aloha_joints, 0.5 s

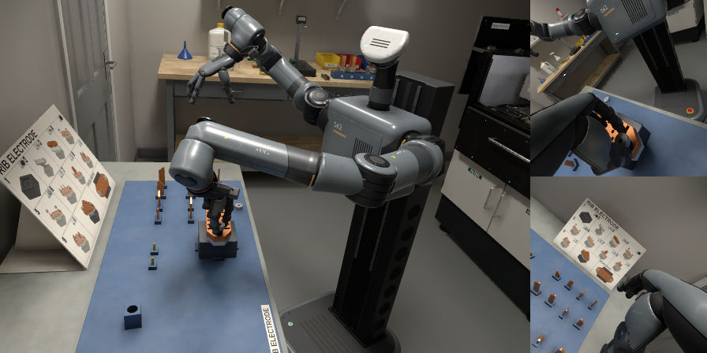R joints 75 105 -36 114 -87 92 -130, 453 -281 306, 0 0 -100, 95 -31 0, 96, tips 17 -13 122, 29 106 123, 6 107 125, -18 107 121. L joints 88 39 -65 60 128 -104 -93, 595 87 126, 0 0 -100, 76 65 0, 9, tips 18 -27 123, 25 -62 125, 6 -45 64, -13 -42 57. Torso joints 583. Base. Camera 939 778 650, -49 -74 -45, -85 51 9
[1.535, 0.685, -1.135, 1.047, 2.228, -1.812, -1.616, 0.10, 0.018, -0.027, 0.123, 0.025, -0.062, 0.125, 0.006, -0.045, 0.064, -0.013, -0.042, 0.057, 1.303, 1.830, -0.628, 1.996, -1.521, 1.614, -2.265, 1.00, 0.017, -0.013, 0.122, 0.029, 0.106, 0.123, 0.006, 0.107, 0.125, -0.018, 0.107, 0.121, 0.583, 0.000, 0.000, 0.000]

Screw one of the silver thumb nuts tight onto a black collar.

[1.536, 0.678, -1.136, 1.039, 2.227, -1.817, -1.618, 0.00, 0.016, -0.036, 0.121, 0.024, -0.053, 0.122, 0.006, -0.046, 0.063, -0.013, -0.043, 0.056, 1.302, 1.830, -0.629, 1.995, -1.520, 1.612, -2.266, 1.00, 0.017, -0.013, 0.122, 0.029, 0.106, 0.124, 0.006, 0.107, 0.125, -0.018, 0.107, 0.121, 0.583, 0.000, 0.000, -0.001]
